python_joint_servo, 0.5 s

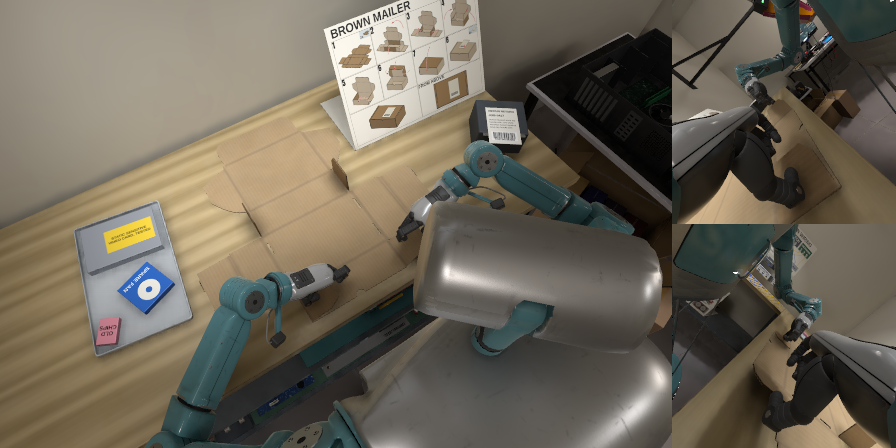R joints 26 47 -17 121 98 -75 -52, 389 -158 40, 0 34 -94, 1 94 34, 29, tips 17 17 107, 16 77 107, 6 44 74. L joints 44 44 -48 119 88 -57 -42, 392 55 14, 0 -33 -94, 1 94 -33, 28, tips 16 -17 107, 16 -77 107, 6 -44 74. Torso joints 209. Base. Camera 81 219 913, 42 -25 -87, -53 -85 -1
right.servo_j([0.450, 0.826, -0.291, 2.104, 1.711, -1.303, -0.909])
right.gripper.move(0.029)
right.move_thumb(0.017, 0.017, 0.107)
right.move_index(0.016, 0.077, 0.107)
right.move_middle(0.006, 0.044, 0.074)
left.servo_j([0.763, 0.760, -0.833, 2.081, 1.529, -0.996, -0.725])
left.gripper.move(0.028)
left.move_thumb(0.016, -0.017, 0.107)
left.move_index(0.016, -0.077, 0.107)
left.move_middle(0.006, -0.044, 0.074)
torso.move(0.209)
base.move(0.000, 0.000, 0.000)

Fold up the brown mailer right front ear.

right.servo_j([0.569, 0.760, -0.370, 2.162, 1.647, -1.307, -0.745])
right.gripper.move(0.027)
right.move_thumb(0.016, 0.019, 0.106)
left.servo_j([0.749, 0.756, -0.834, 2.063, 1.543, -0.987, -0.755])
left.gripper.move(0.031)
left.move_thumb(0.016, -0.014, 0.107)
left.move_index(0.015, -0.077, 0.108)
